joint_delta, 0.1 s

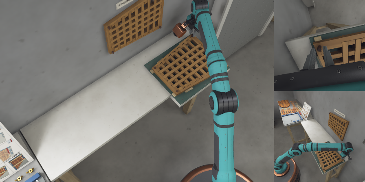R joints 37 38 49 0 92 -120, 820 -580 60, 0 0 -100, -99 13 0, 22. Camera 268 433 1419, 33 -32 -89, -70 -71 -1

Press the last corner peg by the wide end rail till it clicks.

R500501493500506500500
